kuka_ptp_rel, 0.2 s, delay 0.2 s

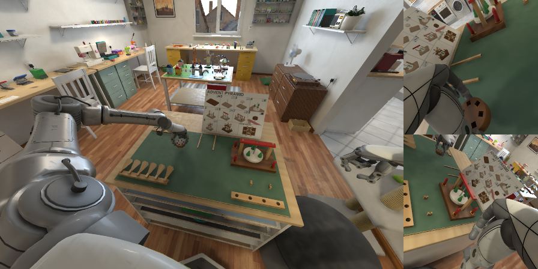R joints 75 84 -76 115 107 -44 -18, 603 -301 241, 0 0 -100, 52 85 0, 6, tips 17 35 123, 18 67 124, 7 47 80, -11 44 71. L joints 47 82 -70 103 99 -30 -24, 596 431 57, 0 0 -100, -71 71 0, 36, tips 12 -12 134, 17 -80 135, 7 -48 68, -11 -46 61. Torso joints 722. Base. Camera 130 40 649, 66 35 -66, 47 -88 0

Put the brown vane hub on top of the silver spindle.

R: PTP_REL {A1 0.03, A2 -0.02, A3 -0.01, A4 0.02, A5 -0.05, A6 -0.01, A7 0.07}
R: GRIP(6.0)
L: PTP_REL {A1 3.17, A2 -1.82, A3 0.53, A4 2.40, A5 -3.33, A6 -3.01, A7 4.65}
L: GRIP(20.6)
